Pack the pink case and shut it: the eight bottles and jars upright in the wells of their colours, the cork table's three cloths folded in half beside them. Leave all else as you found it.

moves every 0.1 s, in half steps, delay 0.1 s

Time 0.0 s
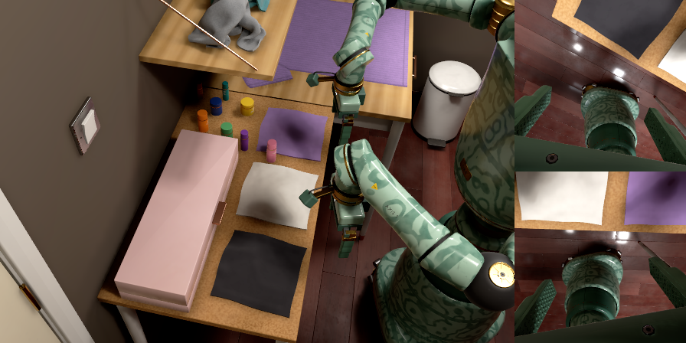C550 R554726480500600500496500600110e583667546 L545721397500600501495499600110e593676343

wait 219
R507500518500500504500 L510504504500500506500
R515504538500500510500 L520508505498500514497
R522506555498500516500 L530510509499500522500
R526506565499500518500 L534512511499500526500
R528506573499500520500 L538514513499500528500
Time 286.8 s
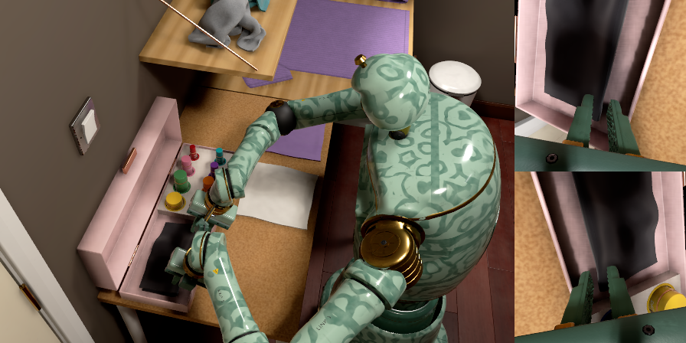C550 R464770429460592502410461519018e517729492 L457770391463592515590539480018e510724319

R556450499496500480500 L554448500496500480500
R567464513496500480500 L567464513496500480500
R573480525496500480507 L573482525496500480507
R575492533497500482500 L575494533495500483500
R573500540497500484507e508496552 L575500539495500485510
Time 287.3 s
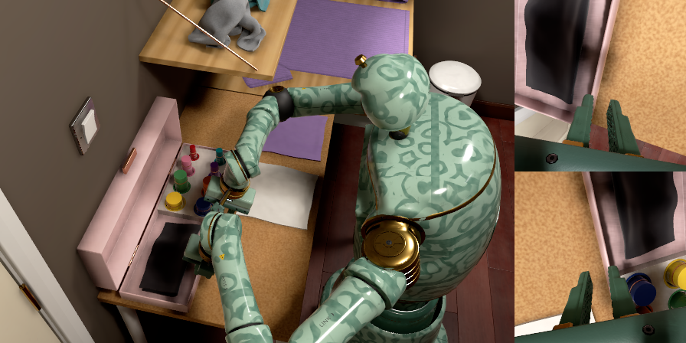C550 R480759430475597498405476521026e516721498 L473759393478597512595524479022e509717319

R572502544499502484500e510498553 L572502544497500484500
R568504550500502485507 L568504550498500486507
R560508557498500488500 L560506557498500488500
R553510563498500488507 L553510563497502490507
R547512569499502490500 L544512568498502492500
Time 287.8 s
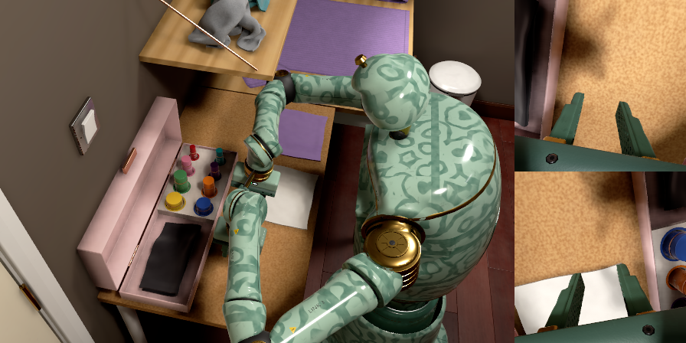C550 R498760442486599496403488521040e519720514 L491760405490599509597511479039e501715328

R543514570500502492500e535512571 L540512569500502494500
R539514572500502494500e540518569 L537512572501502496500
R540514574500502494500 L537512572499502496500
R538514574500502494500 L537512572498502494500
R537514572498500494500 L537514570
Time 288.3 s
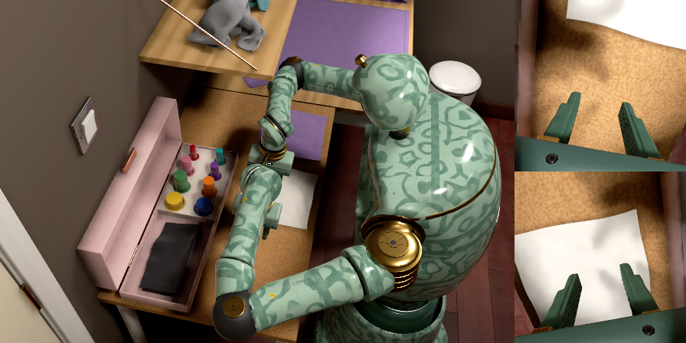C550 R509763461492600494403494523047e529723532 L501763424496600507597506477046e491715349

R537514570498500494500 L534514569501500496500
R535512565501502496500 L533512565501500496500
R530510558501502496500e554508544 L529508558501502496500
R525508547e547510536 L524508545
R520508536501500496500 L519506534
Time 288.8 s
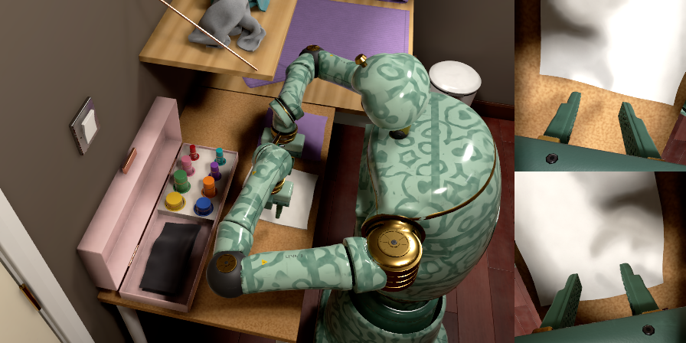C550 R518766479496600493403498524047e544726549 L510767441500600506597501476046e488716369

R513504523 L512504524501500497500
L505500511
hold
hold
R500500500
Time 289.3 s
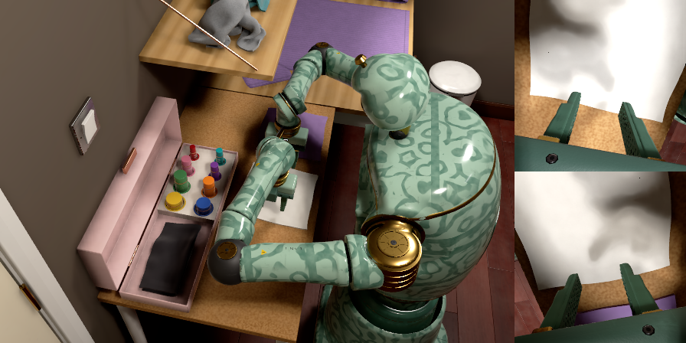C550 R521768484498600494403500524047e550726552 L513768447502600506597500476046e488717375

hold
hold
hold
hold
hold
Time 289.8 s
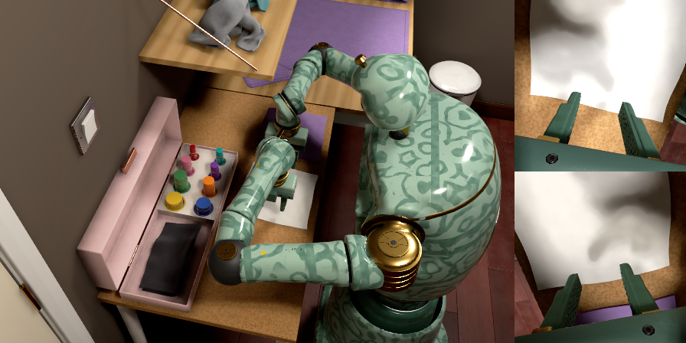C550 R521768484498600494403500524047e550726552 L513768447502600507597500476046e488717375

hold
hold
hold
hold
hold
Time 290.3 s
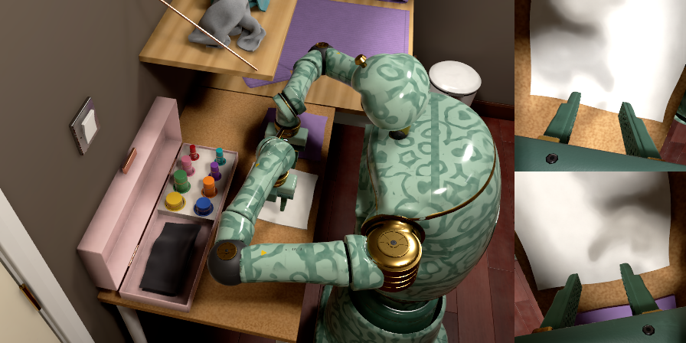C550 R521768484498600494403500524047e550726552 L513768447502600507597500476046e488717375

hold
hold
hold
hold
hold
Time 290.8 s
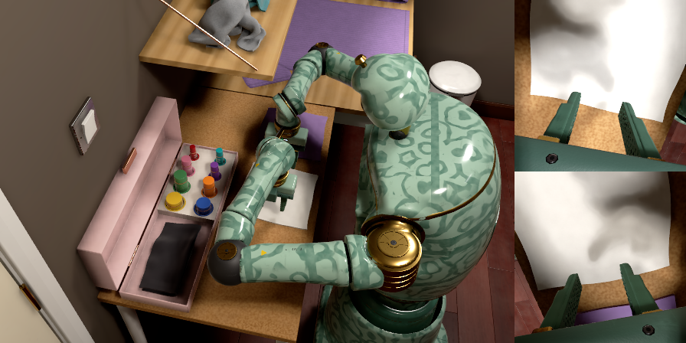C550 R521768484498600494403500524047e550726552 L513768447502600507597500476046e488717375

hold
hold
hold
hold
hold
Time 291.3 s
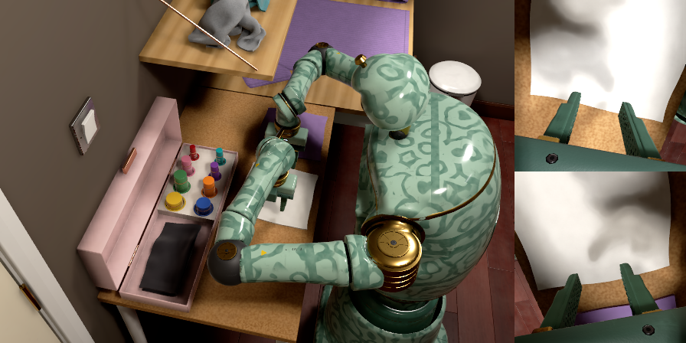C550 R521768484498600494403500524047e550726552 L513768447502600507597500476046e488717375

hold
hold
hold
hold
hold
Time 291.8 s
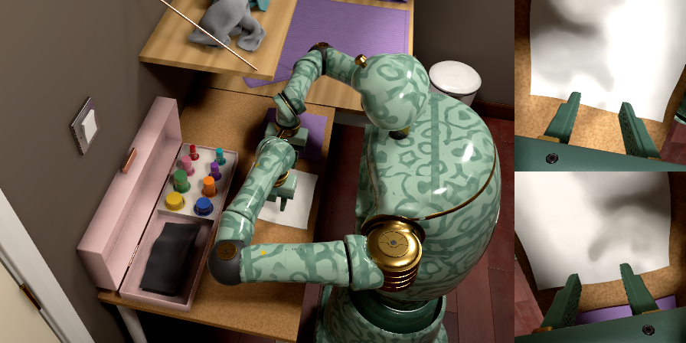C550 R521768484498600494403500524047e550726552 L513768447502600507597500476046e488717375

hold
hold
hold
hold
hold
